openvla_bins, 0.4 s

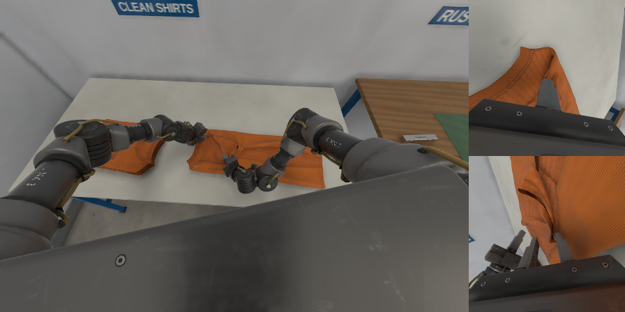R -43 20 808, -42 -37 83, 28 82 50, 33. L -159 -107 871, 27 -5 96, 68 -70 -23, 0. Base. Head -12 62. Camera 766, 0 -47 -88

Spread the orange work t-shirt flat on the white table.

130 128 122 128 128 128 77 128 128 128 128 128 128 0 128 128 128 128 128
